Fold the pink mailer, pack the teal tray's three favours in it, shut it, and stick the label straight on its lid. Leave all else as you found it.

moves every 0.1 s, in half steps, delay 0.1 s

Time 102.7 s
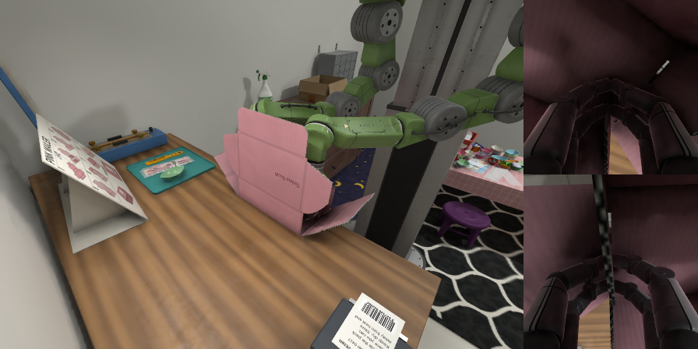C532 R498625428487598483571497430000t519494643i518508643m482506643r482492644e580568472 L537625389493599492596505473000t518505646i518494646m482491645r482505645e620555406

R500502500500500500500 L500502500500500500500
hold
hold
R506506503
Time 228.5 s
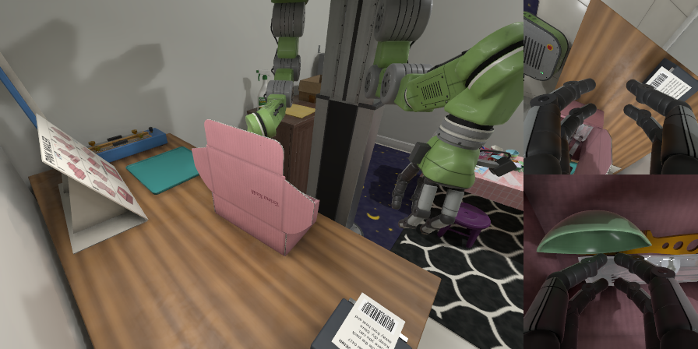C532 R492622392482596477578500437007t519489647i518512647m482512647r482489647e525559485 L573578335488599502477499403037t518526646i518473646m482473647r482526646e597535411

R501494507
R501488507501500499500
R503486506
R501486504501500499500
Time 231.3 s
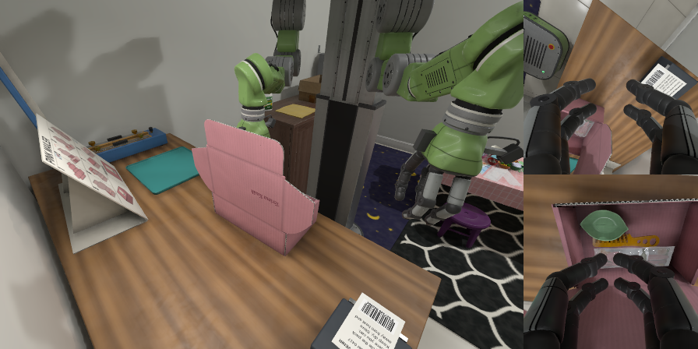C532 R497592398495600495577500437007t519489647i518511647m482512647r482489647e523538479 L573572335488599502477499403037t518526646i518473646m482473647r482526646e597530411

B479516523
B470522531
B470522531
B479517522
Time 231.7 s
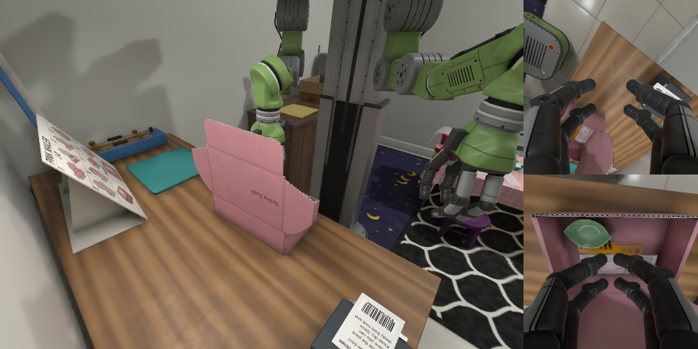C532 R511592395496600494581500441007t519489647i518511647m482512647r482489647e534538478 L591572336489599501483499401037t518526646i518473646m482473647r482526646e612530414

hold
hold
hold
hold
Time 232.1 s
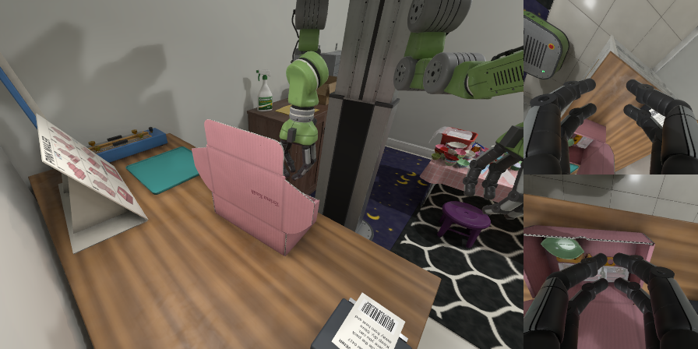C532 R524592393495600494583501445007t519489647i518511647m482512647r482489647e541538476 L606572337488599501487499401037t518526646i518473646m482473647r482526646e622530415

hold
hold
hold
hold
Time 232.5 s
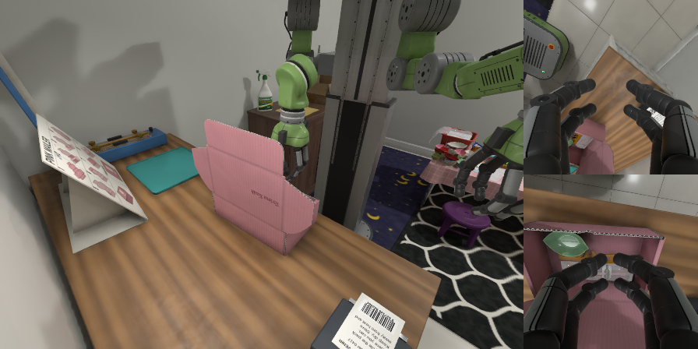C532 R524591393495600494583500444007t519489647i518511647m482512647r482489647e542538477 L606572337488599501487499401037t518526646i518473646m482473647r482526646e622530415

hold
hold
R467494526497484500500t500498500i500502500m500502500r500498500 L473502514500506500500
R440486547494468499500 L456504524500512503500
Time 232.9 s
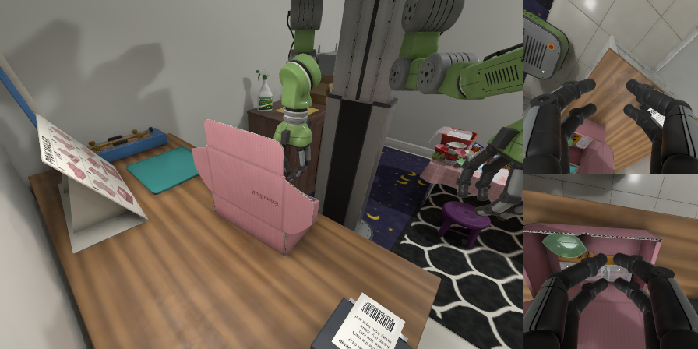C532 R522592393496600494584500446007t519489647i518511647m482512647r482489647e541539478 L604572337488599501486500401037t518526646i518473646m482473647r482526646e621530415

R427484556494462499500t500497500i500504500m500503500r500497500 L448506530501514504500
R426484555494462499500i500502500 L445508530502514503500
R425486553494462499500t500496500i500504500m500504500r500496500 L443508524502514503500
R425488550496462498500t500498500i500502500m500502500r500498500 L442510523501514504500
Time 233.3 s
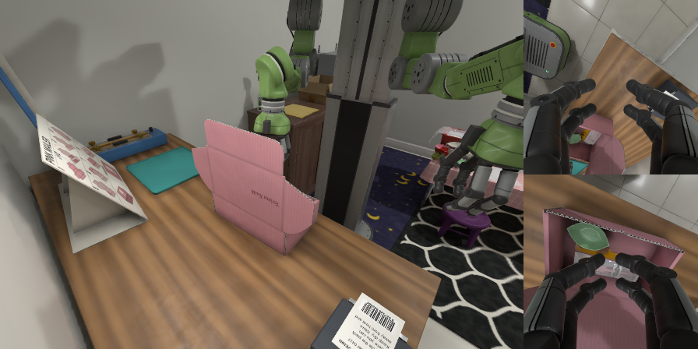C532 R509588402498599489595498467013t519486647i518514647m482514647r482486647e537541485 L594573342487599503477500403037t518526646i518473646m482473647r482526646e618530417

R425488550497462500500t500496500i500504500m500504500r500496500 L443510524501514504500
R425486550496462501500t500499500i500502500m500502500r500498500 L444508526502514506500
R426488552494464499500t500496500i500505500m500504500r500495500 L444506526502514506500
R428486554494464499500t500499500i500502500m500502500r500498500 L444506526502514503500
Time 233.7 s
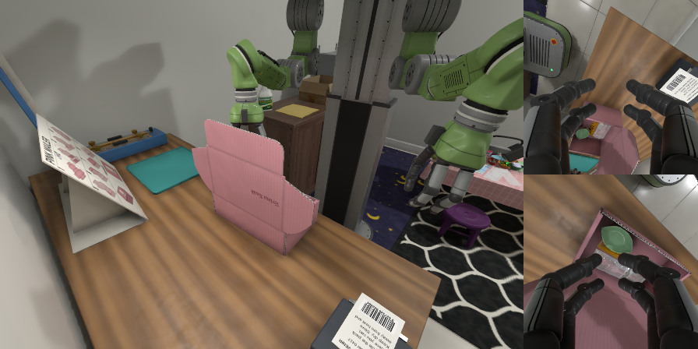C532 R493585412503599486600497495020t519482647i518517647m482518647r482482647e532542490 L582575346485599506467501405037t518526646i518473646m482473647r482526646e615531418

R426486552494462499500t500495500i500505500m500505500r500495500 L444508526502514503500
R426486552494462499500t500499500i500501500m500502500r500499500 L446510525501514504500
R426488552496462501500t500495500i500505500m500505500r500495500 L446510525501514504500
R428486548496462501500t500499500i500502500m500501500r500499500 L444508523501514504500
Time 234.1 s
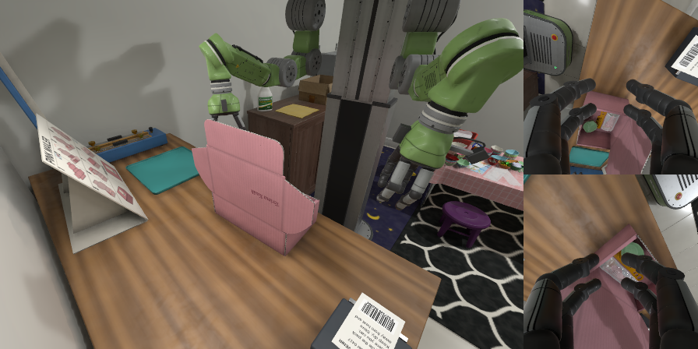C532 R475581424509598482596496527027t519478647i518521647m482522647r482478647e522540493 L568576350483598509456501410037t518526646i518473646m482473647r482526646e609532419

R432488533494462499500t500496500i500504500m500504500r500496500 L444506513501514504500
R436490512494462499500t500499500i500501500m500501500r500499500 L445506497501514504500
R444496483496464501500t500497500i500503500m500503500r500497500 L444506477502514503500
R450500455496464501500m500502499 L443506459502514503500
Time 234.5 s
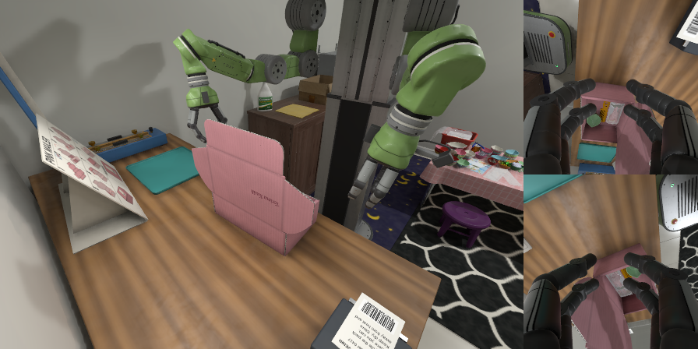C532 R461579429514597482586497550034t519475647i518525647m482525647r482475647e514537492 L557577352482598512448501415037t518526646i518473646m482473647r482526646e605531416

R457502438494464499500 L441504447501514504500
R464500431494464499500t500501500i500500499m500500499r500500499 L443496446499514506500t500499500i500501500m500501499
R488498439494472502500r500501500 L444488467498510507500t500497499i500504499m500506498r500496499
R515494448495482504500t500502500i500498500m500498501r500502500 L449484496495506506500t500498500i500501500m500503500r500499500
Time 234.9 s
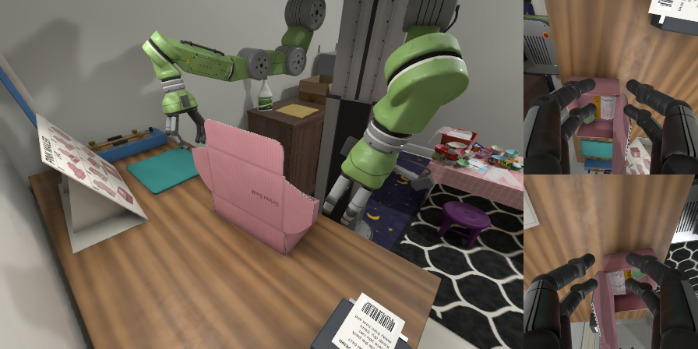C532 R449579415521596484567497574036t519474647i518526647m482526646r482474647e498529477 L541578339482597517438502422036t518526646i518474646m482474646r482526646e593523400

R542496457t500504499i500495499m500496499r500505499 L454492528t500497499i500504499m500505499r500495499
R560496463t500503500i500498500m500499500r500502500 L453488544t500491498i500512497m500512497r500487497
R565492463t500504499i500496499m500496499r500504499 L447480546t500501501i500499501m500500501r500501501
R557486463t500508497i500490497m500490497r500510497 L448474540t500494499i500509498m500509498r500492498
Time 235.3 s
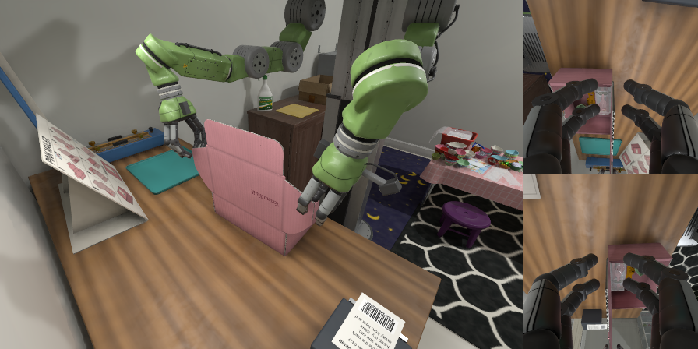C532 R455580406522597485563498577030t519477647i518523646m482524646r482477646e500529473 L531580344482597518436502423026t518521645i518479645m482480645r482520645e589525402

R536486477496500501500t500499500i500500501m500499500r500500501 L467474523495500504500t500503501i500496502m500494502r500505502
R515488493t500497501m500502501r500497501 L489478509t500502501
Ri500505502 L500480503
Rt500502500i500498500m500499501r500502500 Lt500499501i500501501m500502501r500499501
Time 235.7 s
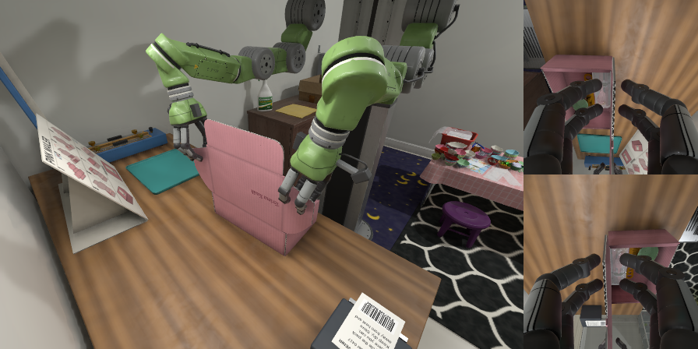C532 R462580400521596484563499577026t519479646i518520646m482520646r482480646e504529471 L524579349482597517437502423025t518521646i518480646m482480646r482520646e585525404

Rt500505500i500495500m500496500r500505500 Lt500495500i500504500r500496500
Li500505500m500505500r500495500
Rt500504500i500495500m500495500r500505500 L501474502t500494500i500505500m500506500r500495500
Rt500505500i500495500m500496500r500505500 Lt500495500i500505500m500506500r500495500
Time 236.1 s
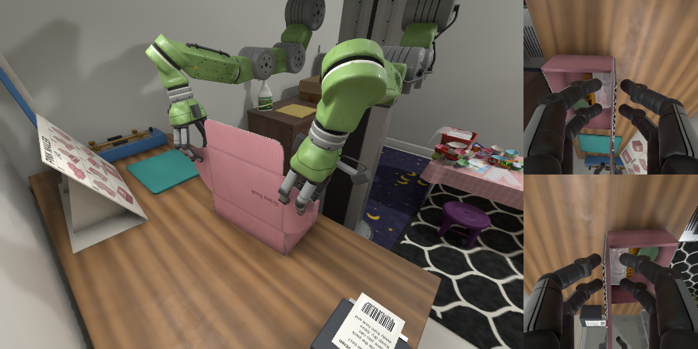C532 R462580400522596484563498577020t519482646i518518647m482519646r482482646e504530471 L524580349482597518437502423020t518518647i518482646m482482647r482518646e585525405

Ri500495500m500496500r500505500 Lt500495500i500505500m500505500r500495500
Rt500505500i500495500m500496500r500505500 Lt500495500i500505500m500506500r500495500
Rt500505500i500495500m500496500r500505500 Lt500495500i500505500m500506500r500495500
Rt500505500i500495500m500496500r500505500 Lt500495500i500505500m500506500r500495500
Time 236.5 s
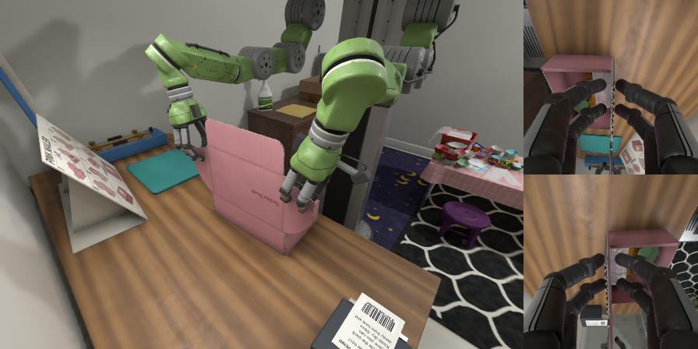C532 R462580400522596484563499577008t519488647i518512647m482514646r482488647e504529471 L524580349481597517437502423007t518511647i518488647m482489647r482512647e585525405

Rt500505500i500495500m500496500r500505500 Lt500495500i500505500m500506500r500495500
Rt500505500i500495500m500496500r500505500 Lt500499500i500505500m500501500r500495500
Rt499500500i500499500m500496500r500501500 L500474500t500495497i500506497m500508496r500494497
Rt500499499m500495500 Lt500486493i500519490m500521489r500481490
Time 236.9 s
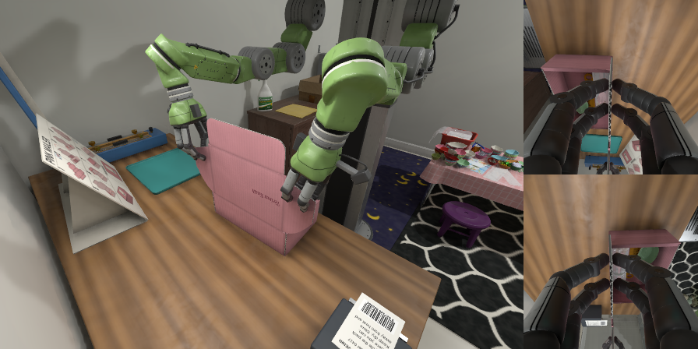C532 R462580400522596484563499577000t519492647i518509647m482510646r482492647e504529471 L524580349481597517436502423000t518508647i518491647m482492648r482508647e585525405

R505488504t500502499i500496499m500499500r500503499 Lt500478487i500530481m500532479r500470481
Rt500512495i500484493m500488494r500516493 Lt500476486i500532479m500535477r500468479
Rt500521490i500472484m500476486r500529484 Lm500534477r500468479
Rt500525485i500465476m500468478r500535476
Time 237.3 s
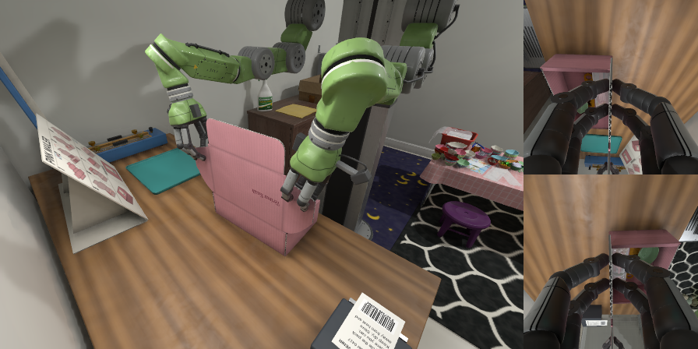C532 R462580400522596484563498577000t518493646i518507647m482507646r482493647e504529471 L524580349482597518436502423000t518506646i518493646m482494646r482506646e585525404

Ri500465476r500534477
Rm500469479 Lt500478487
R504486505r500533478
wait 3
R504484505497500502500 L501470502
R505478504 L500466500494500505500
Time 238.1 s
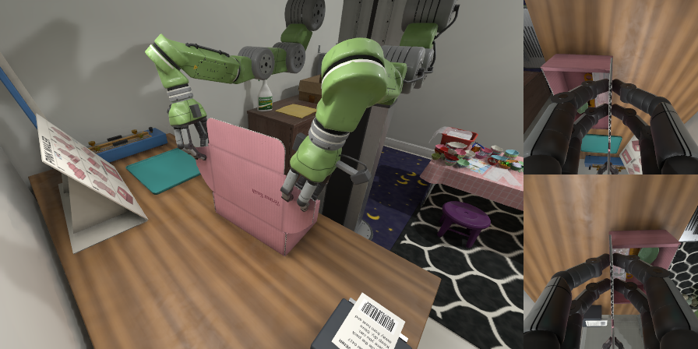C532 R462580400522596484563498577000t518495646i518507647m482507646r482494646e504529471 L524580349482597518436502423000t518506646i518493646m482494646r482506646e585525404

R504476502 L500464497
R504478502
L500470500
hold
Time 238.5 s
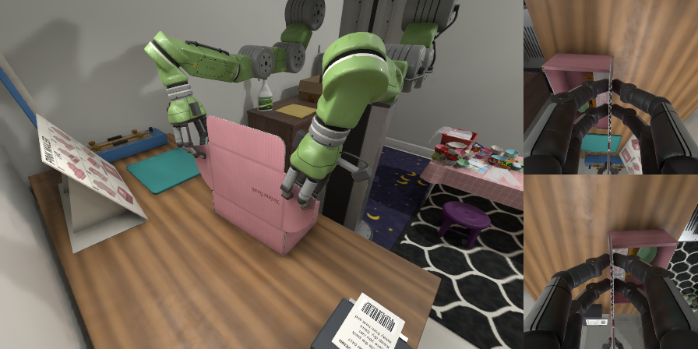C532 R462579399521596484563499578000t518495646i518507647m482507646r482494646e504528470 L524578349481597517436501423000t518506646i518493646m482494646r482506646e585524404

hold
hold
R510488510498516501500 L506478508497484502500
R514490512498532501500 L511484511498468504500
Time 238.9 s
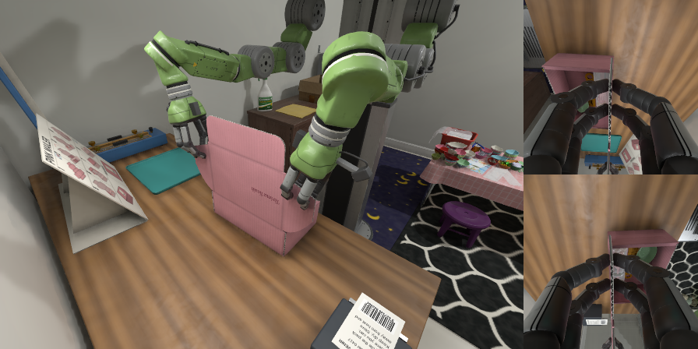C532 R462579400521596484566498575000t518495646i518507647m482507646r482494646e504529471 L524578349481597517440502420000t518506646i518493646m482494646r482506646e586524405

R517488512498538501500e497506490 L514486515498462504500
R516486511498538501500e495508486 L514488515498460501500
R516492511500538500500 L511490514500460500500
R517502512500538497500 L510492513500462500500
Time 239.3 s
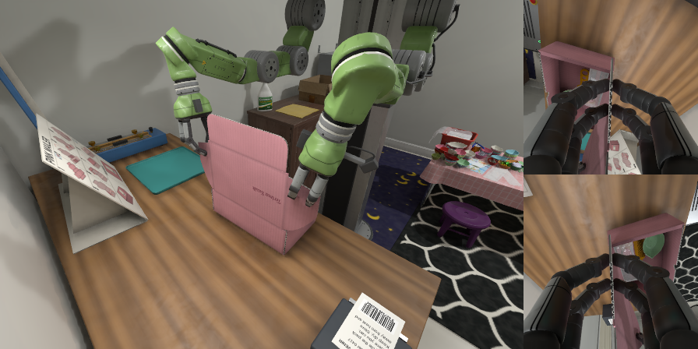C532 R464577401515597479583499556000t518494646i518507647m482507646r482495646e508533474 L526578351477597512461502408000t518506646i518494646m482494646r482506646e589527409

R517504512500538497500 L508496514500462500500
R517502512500540500500 L509502518500462500500
R517502512500540500500t500523486m500467478r500531479 L509504521500460500500
R517502512499538498500 L508502519500460500500
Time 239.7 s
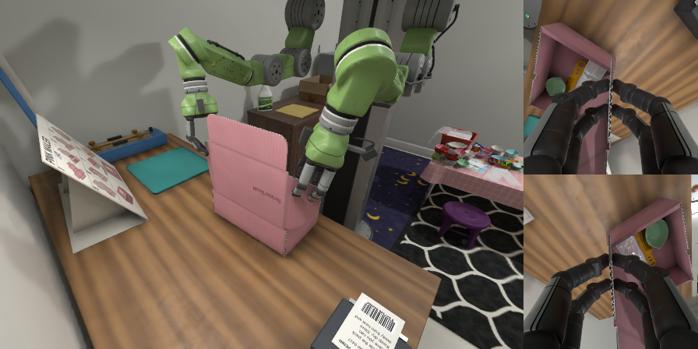C532 R467577401509597475595499531000t518494646i518507647m482508646r482495646e512536478 L527577353474597505488502401000t518506646i518494646m482494646r482506646e592529414

R516500511500538497500 L505502519501462502500
R516502511502540499500 L505502519501462502500
R516502508500540500500 L503504518500460500500
R516502508500540500500 L503504518502460499500
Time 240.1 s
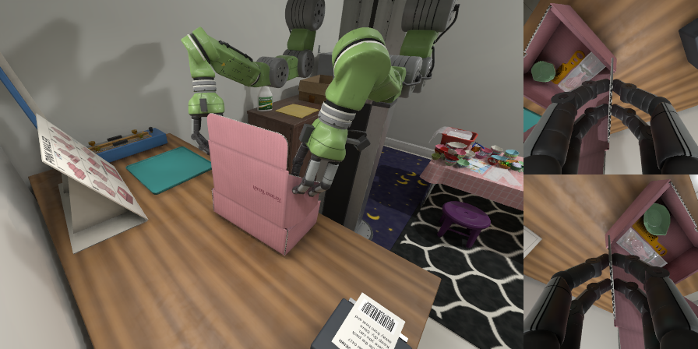C532 R469577402502596474600498503000t518494646i518507647m482508646r482496646e517538480 L527577355473596497516502401000t518506646i518494646m482493646r482506646e595532420

R515502506500540500500 L503502518500460500500e481504492
R516502505500538500500 L503502518500460500500e480506490
R516502505499538498500 L501504517500460500500r500470480
R515502503499540498500i500466477r500530480 L499502516500462500500
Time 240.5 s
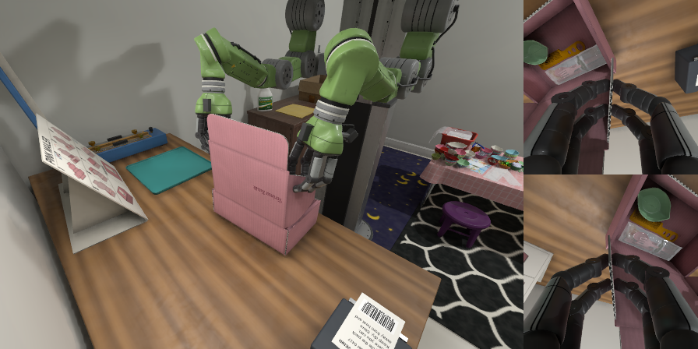C532 R472577402494596473596498472000t518494646i518507647m482509646r482496646e522541483 L526577358476596489547502412000t518506646i518494646m482493647r482505645e596534425

R515502503500540500500 L498504517501462502500
R515502503500540500500 L498502517501460502500
R516502501500540500500 L498504517500460500500
R514502499500540500500 L497504515500460500500
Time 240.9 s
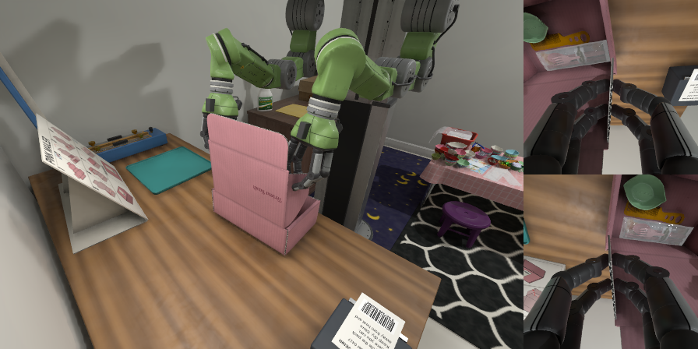C532 R475577401487596476584498446000t518494646i518507647m482509646r482496646e525541483 L525577361479596483570503428000t518506646i518494646m482493647r482505645e595534428

R514502499502540499500 L495504514500460500500
R514502499500540497500 L495502514500460500500
R513502497499540498500 L494502512500460500500
R513502497500540500500 L494502512501460502500
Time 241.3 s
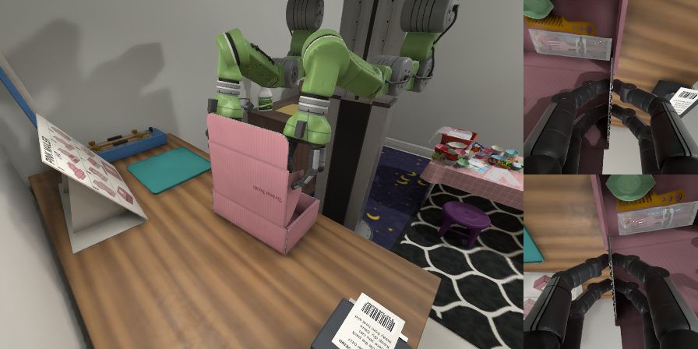C532 R477577400482596479568497427000t518494646i518507647m482509646r482496646e527540481 L523577362484596478585503448000t518506646i518494646m482493647r482505645e594533430

R513502497500540500500r499529480 L494502512501460502500
R512502499500534500500t501518490i500473484m500473484r500523486 L496504511500466500500t500483490i500524485m500527484r500477486
R505502504500510500500t500506497i500490496m500490496r500508496 L504502505500490500500t500494497i500509496m500510496r500492496
R497502510500484500500t500499500i500501500m500501500r500499500 L511502501500516500500t500501500i500499500m500499500r500501500
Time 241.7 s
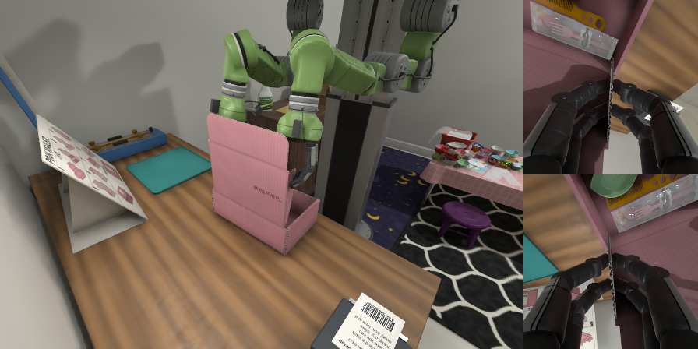C532 R478577398478596484550497413000t518493646i518507647m482509646r482496646e529538479 L521577363489596475595503469000t518507646i518494646m482492647r482506646e591531431

R495500514500472500500t500499500m500501500r500499500 L516502501500530500500t500501500r500501500
R495500514500468500500t500501500m500499500 L514504499500532500500t500499500
R495500514500468500500t500501499i500500499m500499499 L513502500500532500500t500499499i500499499m500501499
R494502512500468500500t500499499i500502500m500501500r500498500 L513504500499532498500t500501499i500498500m500499499r500502499
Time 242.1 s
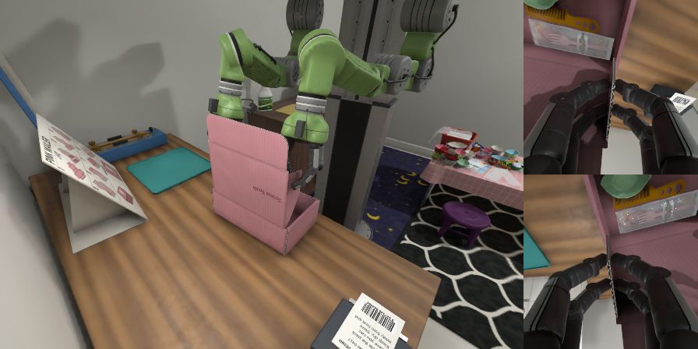C532 R477577400481596480566497425001t518491647i518508647m482512647r482494646e528539481 L523577362484596478587503451001t518510647i518492646m482490647r482507646e593532430

R496504511501466502500t500493499i500509500m500507499r500490500 L513502497499534498500t500508499i500492500m500492499r500510500
R495502509501466502500t500497499i500503500m500503500r500494500 L512502496500534500500t500504500i500497501m500496500r500505501
R495502509500466500500t500493499i500507500m500507500r500491500 L510502497500534500500t500508500i500493501m500493500r500508501
R495502509500466500500i500503500m500503500r500496500 L510504497499534498500m500497500
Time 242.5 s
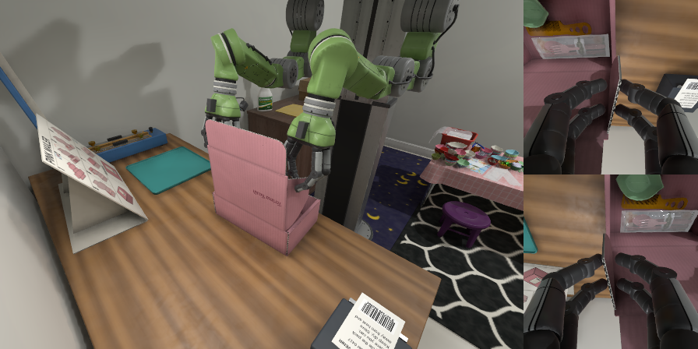C532 R475577401486596476582498443012t518485646i518513647m482516646r482488646e526540482 L525577361480596482572502431012t518516646i518487646m482485647r482514646e595533429

R495502509501466502500t500489499i500509500m500508500r500491500 L510502497499534498500t500511499i500490500m500492500r500509500
R493500511501466502500t501493500i500505500m500504500r500495500 L513502497499534498500t500503500i500495500m500497500r500504500
R494502515501468502500t500493500i500509500m500508500r500491500 L517502499500532500500t500505500i500492500m500493500r500507500
R497502522501470502500t500497501i500507500r500493500 L522504503500530500500i500494500m500494500r500506500
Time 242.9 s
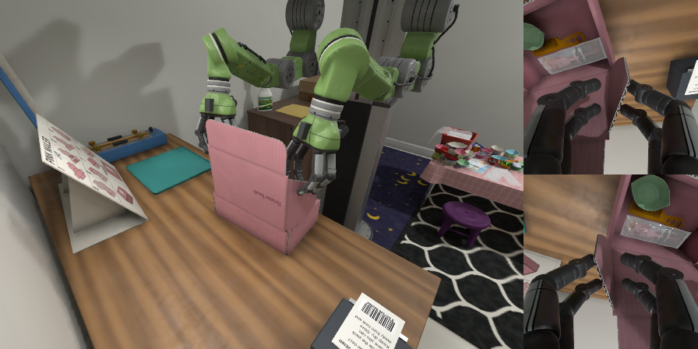C532 R473577402492596474594499466029t519475646i518520647m482522646r482480646e523540483 L526577359477596487552501415028t518524646i518480647m482479647r482520646e595534427

R503502543501476502500t500499501m500504500 L541504511497524500500
R505502562500482500500 L557504521497518500500i500497500
R508502572500484500500 L566502527499514498500
R507502568501486502500 L564502527499514498500
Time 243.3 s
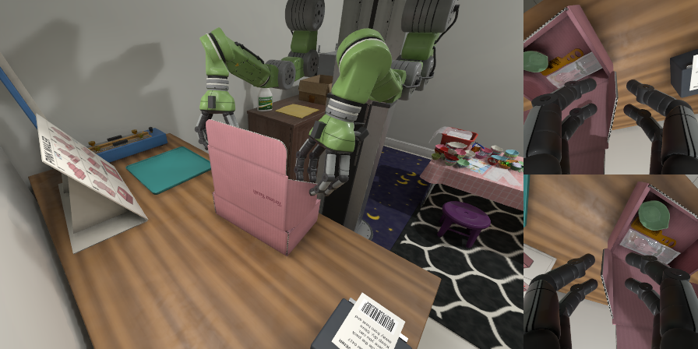C532 R473577413495596473599500484037t519474647i518526647m482527646r482474646e525543491 L537577361475596490536499407036t518527646i518474647m482474647r482526647e603536430

R506504544501492502500 L542504518
hold
hold
hold
